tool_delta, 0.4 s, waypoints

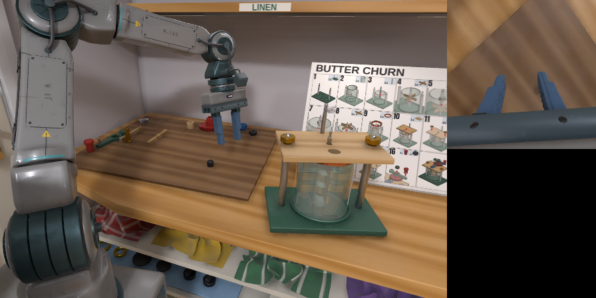R 15 298 723, 13 97 -18, -81 0 -59, 43. Base. Camera 390, 0 42 91, 100 0 0

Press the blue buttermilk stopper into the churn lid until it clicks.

R400409502513507451500
